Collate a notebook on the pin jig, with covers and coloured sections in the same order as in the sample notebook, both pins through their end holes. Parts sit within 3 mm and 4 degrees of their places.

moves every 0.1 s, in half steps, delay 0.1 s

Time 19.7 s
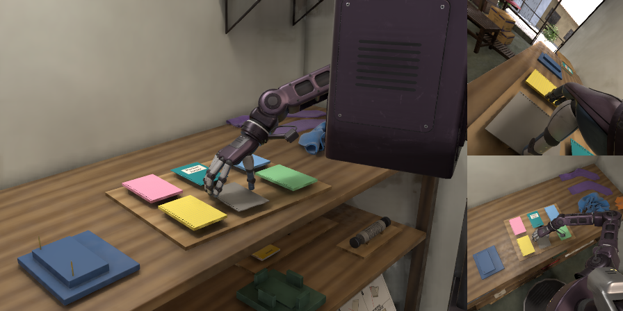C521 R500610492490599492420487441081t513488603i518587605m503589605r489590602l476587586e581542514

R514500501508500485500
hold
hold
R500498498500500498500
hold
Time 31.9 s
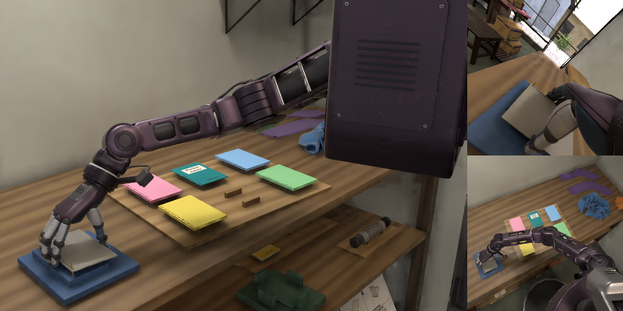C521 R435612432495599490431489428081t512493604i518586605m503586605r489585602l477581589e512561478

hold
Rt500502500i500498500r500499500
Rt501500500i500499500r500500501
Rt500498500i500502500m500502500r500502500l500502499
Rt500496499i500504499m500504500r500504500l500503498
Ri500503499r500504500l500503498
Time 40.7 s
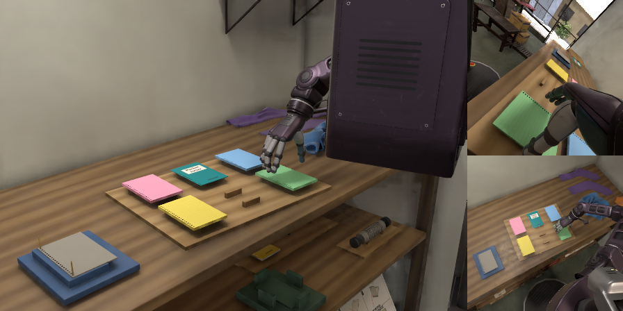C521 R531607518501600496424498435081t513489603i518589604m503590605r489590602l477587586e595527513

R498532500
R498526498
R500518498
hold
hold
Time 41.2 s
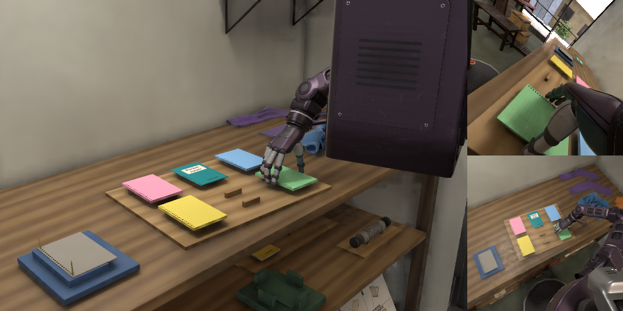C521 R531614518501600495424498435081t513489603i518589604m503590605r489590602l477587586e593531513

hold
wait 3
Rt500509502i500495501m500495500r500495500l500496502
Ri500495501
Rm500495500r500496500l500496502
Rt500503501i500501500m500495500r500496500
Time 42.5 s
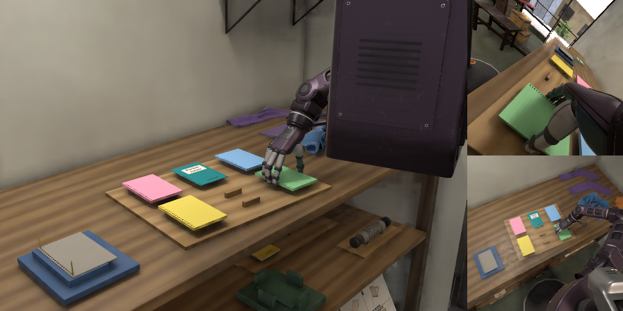C521 R532614519501600496424498435079t513495604i518586605m503586605r489586602l477580590e593531513

R498492498t499513502m500494501r500496501
R498486498i500493502
R500488498
hold
R498498498
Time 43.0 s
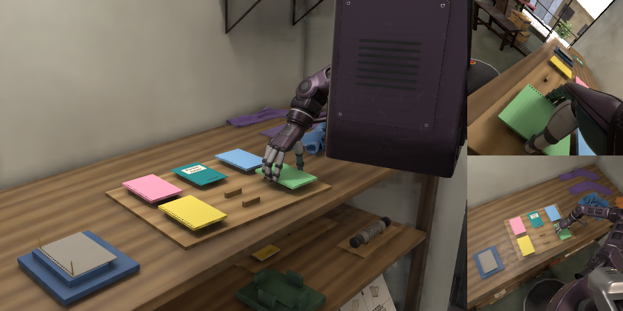C521 R532612518501600496424498435078t513494604i518586605m503585605r489585602l477580590e594530513

hold
hold
R498486498
R498466498
R485448486
R465442466t498515501i500495501m501496500r501498500
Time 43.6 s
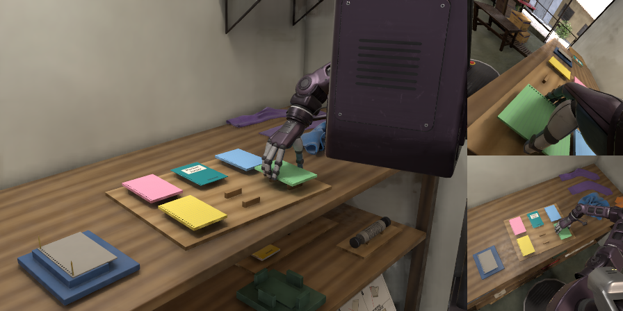C521 R531609518501600496424498435078t513494604i518586605m503585605r489585602l477580590e595529513

R441456448
R427476434500498500500
R415492425498496500500e457536511
R413496424498496500500t500513502i500494502r500496501
R413498424
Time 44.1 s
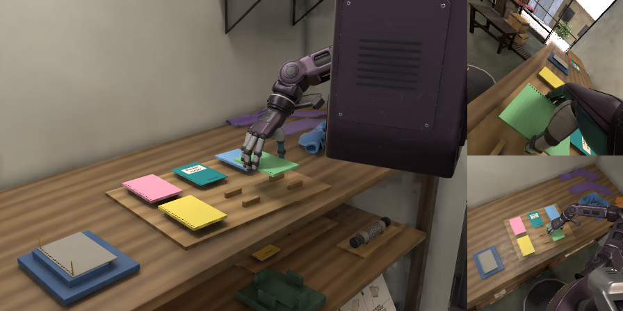C521 R515601504502600495425498433078t512495604i518586605m504586605r490586602l477580590e588532515

R416500423498498500500
R414500422498496500500
R414498422
R416498423500496500500
R415498425
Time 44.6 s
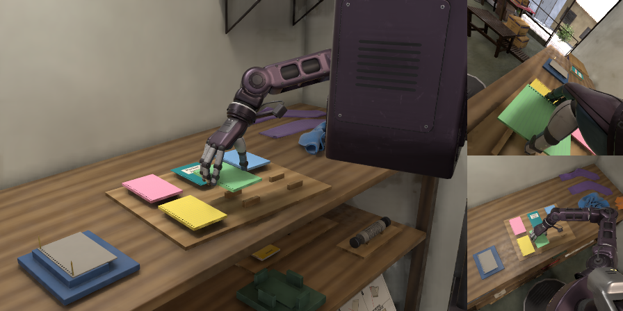C521 R493601485503600494427498432079t512494604i518586605m504585605r490585602l477580590e569544515

R414498422500496500500
R416500423
R416500423500498500500t501514502i499495501m499496500
R415498425500498500500
R416498423500496500500e404514460
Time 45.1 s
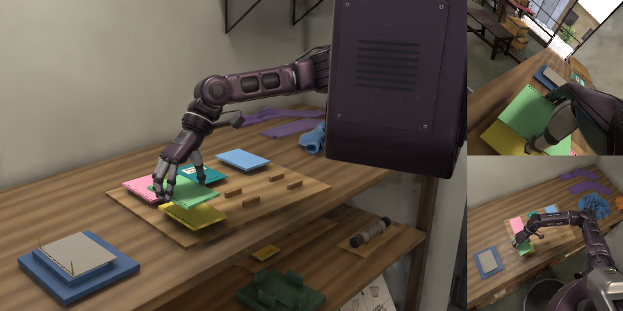C521 R472601466504600494429498430078t512494604i517585605m503585605r490585602l477580590e544552508

R417498425500496502500e410508456
R418498423
R417500425
R416498423
R417500425500500500500
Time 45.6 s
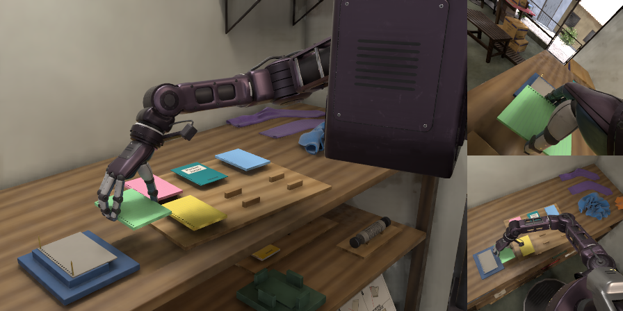C521 R453601449504600494431498428078t513494604i517585605m503585605r489584602l477580590e526554498

R427502432
R438506443
R456510459
R473514473
R487512487
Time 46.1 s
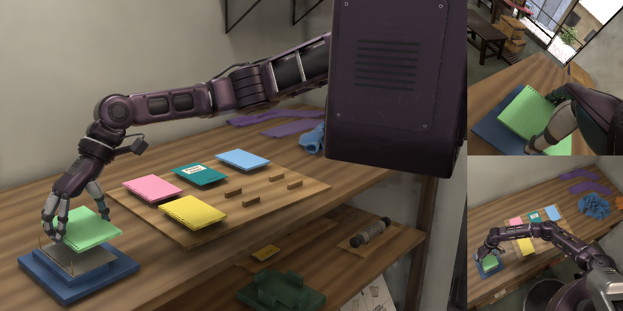C521 R435602433505600493431499428078t513494604i517585605m503585605r489584602l477580590e508554479

R496506496500500502500
hold
hold
hold
hold
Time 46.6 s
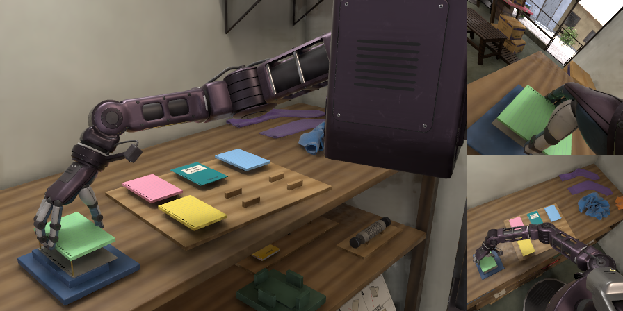C521 R434604433504600493431498428078t513494604i517585605m503585605r489584602l477580590e508555478

hold
hold
R502500498
Rt499515502i500496501m501496501
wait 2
R502500496496500498500
R502504496492500497500
R500506496492502497500
R500506496
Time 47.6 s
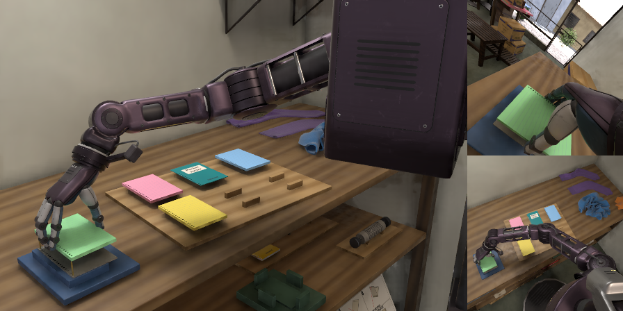C521 R434604432505599491431497428078t512494604i517585606m504584606r489584602l477580590e508555478

R500506496500500500500
R500508498
R500506498
R502502498
R502500498
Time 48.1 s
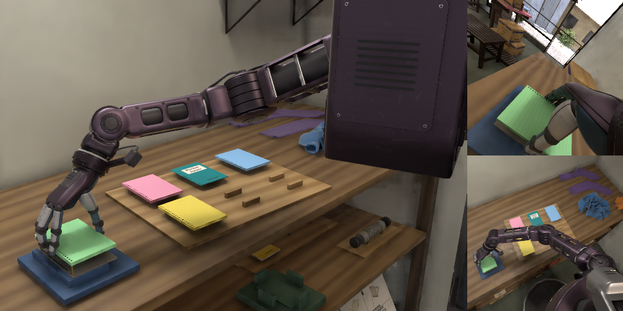C521 R434606432506599489430496428078t512494604i517585606m503584606r489584602l477580590e508557477

hold
hold
R500508498
R500520498498500500500
R502524498
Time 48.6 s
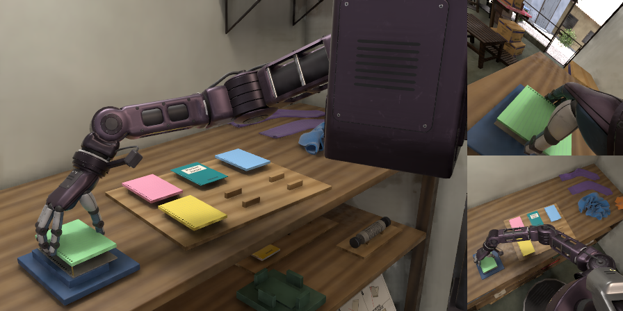C521 R434607432506599489430496428078t512494604i517585606m504584606r489584602l477580590e508557477

R502522498498502500500
R500512498498502500500
hold
hold
Rt501511502i500498501m500498500r500498500
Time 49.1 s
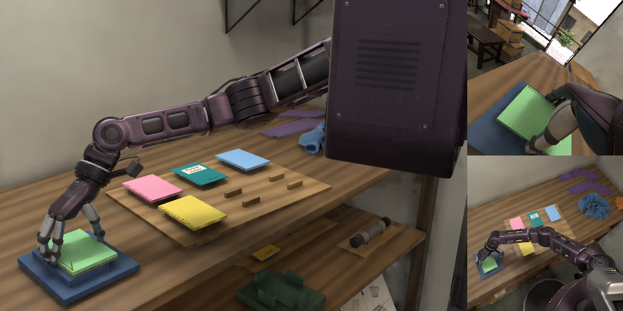C521 R434611432506599487430495429078t512494604i517585606m504584606r490584602l477580590e509559475

Rt500504501i500499500m500499500r500499500l500501500
Rt500499500i500501500m500501500r500501500
Rt500497499m500503500r500503500l500503499
Rt500497499m500504500r500504500l500503498
hold
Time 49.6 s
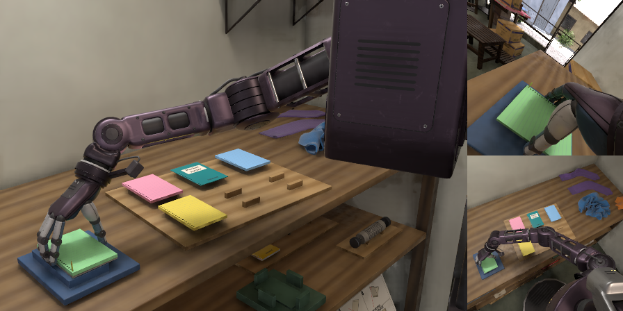C521 R434611432506599487430495429081t512491603i517586605m504586605r489587602l477582589e509559475

hold
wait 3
R500496498
R500482498
R502466502t500498500i500501500r500501500l499506497e498480518
R506452517t500499500i500502499
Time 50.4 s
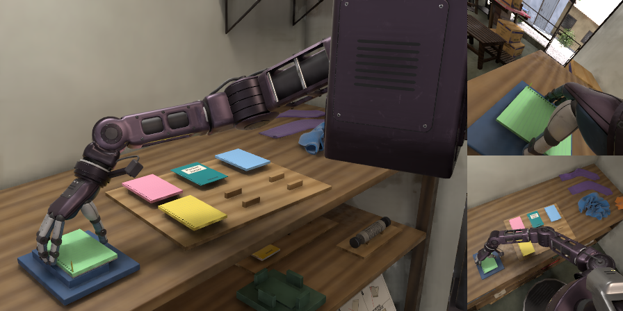C521 R434610432506599487430495429081t512489603i517586605m504589605r489589602l478581589e508559475

R512446537i500502499m500501500l499506497
R521462567502502500500t500501500
R529482592504502500500i500504499
R533496604504504500500
R533500606504504502500
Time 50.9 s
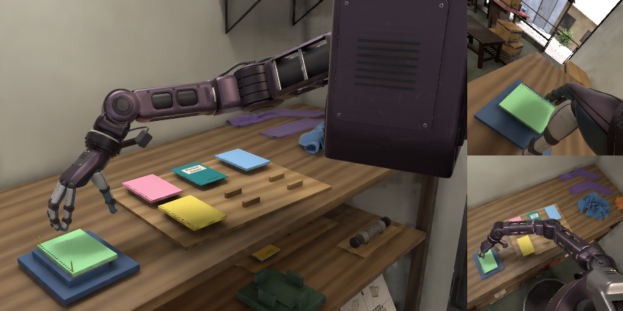C521 R437601445505599489429496430081t512489603i517586605m504590605r489590602l477588586e513554486

R533500604506504503500
R533498604506504501500t500500501e543486547
R533498606506506501500
R531498606506506501500
R531500606506504503500
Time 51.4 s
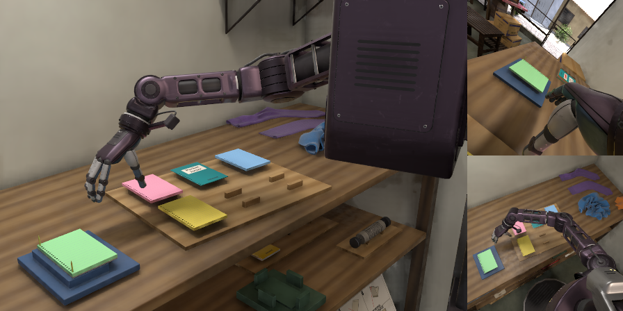C521 R446601472503600492426497432081t512488603i517588604m504590605r489590602l477588585e525552499

R531500602504504502500
R530506598
R529512590
R520524562502500500500
R512530535
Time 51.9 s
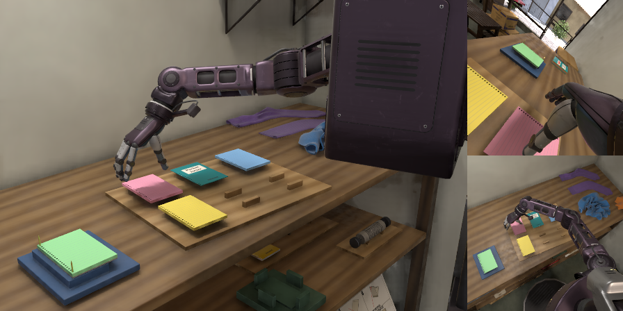C521 R453602498501600495424497435081t512489603i517588604m504590605r489590602l477588585e532551504

R505522513
R502508502
hold
hold
R500510496
R502522498
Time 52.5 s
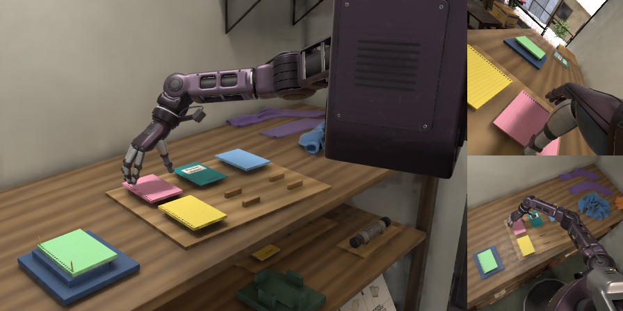C521 R455607503501600495424498435081t512489603i517588604m504590605r489590602l477588585e532552503

R500530498
R500528498
R500524496
R500516496
R500508498
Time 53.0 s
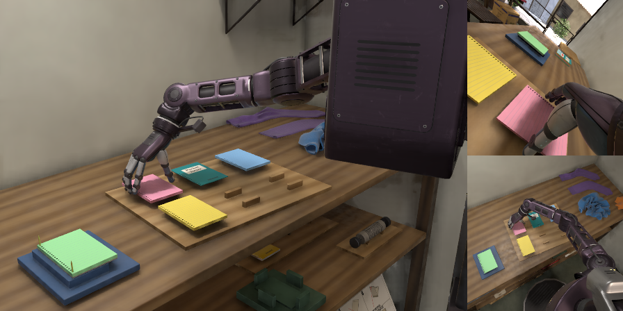C521 R455613503501600495424498434081t512489603i517588604m504590605r489590602l477588585e530555500

hold
hold
hold
R502498498t500507502i500495501m500495500r500495500l500496502
Ri500495501
Rt500503501i500499500m500495500r500495500
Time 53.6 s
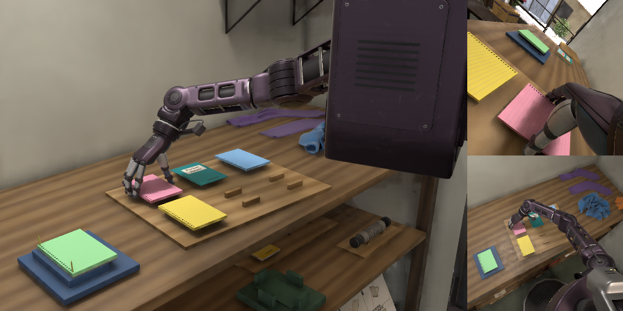C521 R455614503501600495424498435081t512491603i517586605m504587605r489587602l477586587e530555500

Rt501500501i500501500m500495500r500495500
Rm500495500
Rt500506502i500499500m500501500r500499500l500497502
Rt499513503i500497501m500501500
Rt498516503i500495501m500499500r500499500
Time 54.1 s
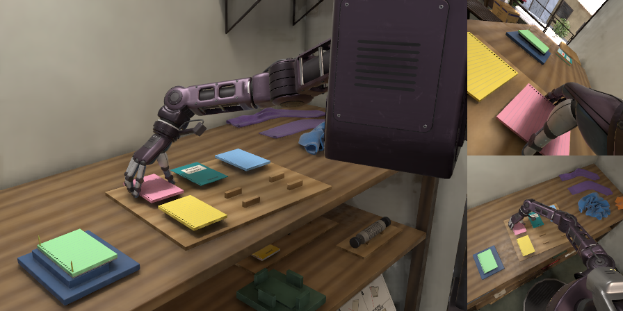C521 R455614503501600495424498435081t513490603i517585605m504584605r489583602l477583588e530555500

R500494498t498513503m500496501
R500488498i500492502m500493500r501496501l500498501
R500484498t499512502
Rm500495500
Ri500494501r500498500
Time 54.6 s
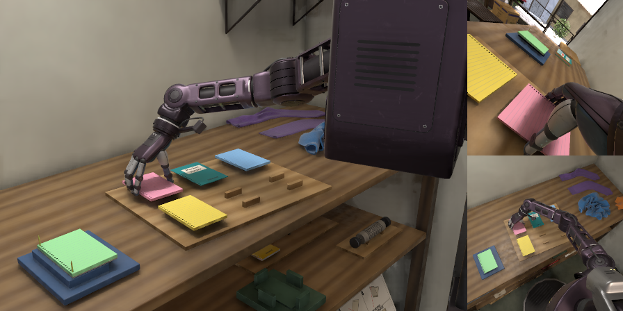C521 R455612503501600495424498435079t512492604i518585606m504584605r490584602l477580590e531554501

hold
hold
R500478496e505484511
R499456490t500513503r500496501
R491444467
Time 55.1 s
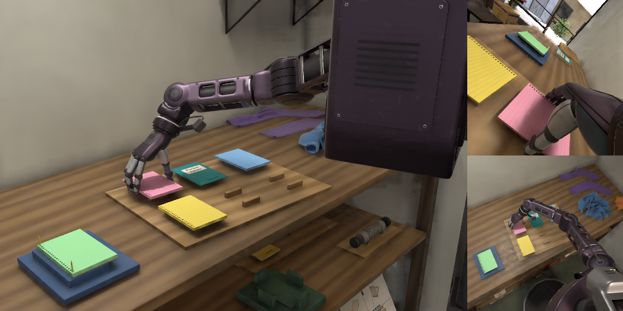C521 R454610503501600495424498435079t512493604i518584605m504584605r490584602l477580590e532552502

R484446442500498498500
R477462415500496498500r500498500
R473482399500496500500
R469496390500494500500
R468498388498494500500
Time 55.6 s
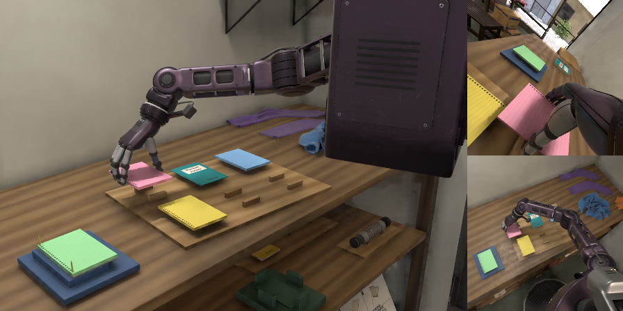C521 R450601488502600496426499433079t512492604i518584605m504584605r489584602l477580590e530551503

R468498388498494500500e459506470
R468498388e457504467
R469498390500496500500e456504461
R469500390500496500500e454506455
R470500388500496500500e451504451
